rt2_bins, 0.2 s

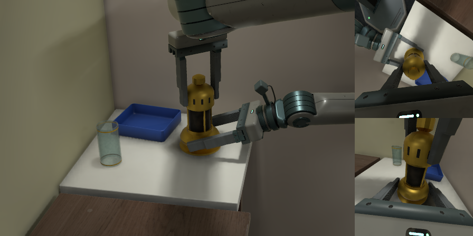R 602 -171 29, 93 11 -34, 11 -99 0, 99. L 594 -170 136, 0 0 -100, 71 70 0, 72. Base. Camera 238 948 675, 31 -84 -45, -94 -33 -4

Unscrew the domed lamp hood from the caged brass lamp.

0 128 128 128 128 128 128 78 128 128 128 128 128 206 132 128 128 128
